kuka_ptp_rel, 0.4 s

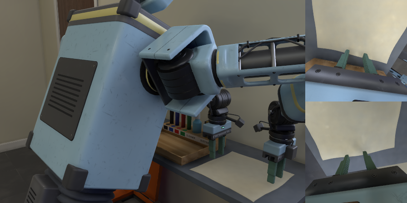R joints -36 114 27 123 -98 53 -37, 368 -361 37, 1 3 -100, 100 0 1, 41. L joints 98 -8 -97 85 -106 83 5, 372 -137 36, 1 -3 -100, -100 0 -1, 42. Torso joints 437. Base. Camera -400 -686 452, 62 75 -23, 77 -64 0

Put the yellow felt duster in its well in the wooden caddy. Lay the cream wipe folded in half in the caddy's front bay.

R: PTP_REL {A1 -4.85, A2 2.41, A3 -0.03, A4 -2.58, A5 -2.10, A6 -4.27, A7 1.33}
L: PTP_REL {A1 -2.21, A2 -0.56, A3 -1.93, A4 -2.62, A5 -1.65, A6 -2.22, A7 -1.18}
